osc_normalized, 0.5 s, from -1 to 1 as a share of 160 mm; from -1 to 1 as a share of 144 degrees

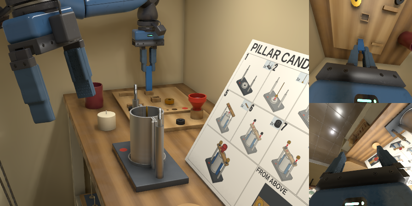R 343 -326 1082, 23 -10 -97, 49 87 3, 94. L 546 388 953, 0 0 -100, -99 -15 0, 19. Base. Camera 395 -861 1254, 13 94 -32, 99 -14 0

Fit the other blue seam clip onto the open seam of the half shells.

[0.000, 0.000, 0.000, 0.000, 0.000, 0.000, -1.00, -0.052, -0.411, 0.249, 0.003, -0.009, -0.147, 1.00, 0.000, 0.000, 0.000]
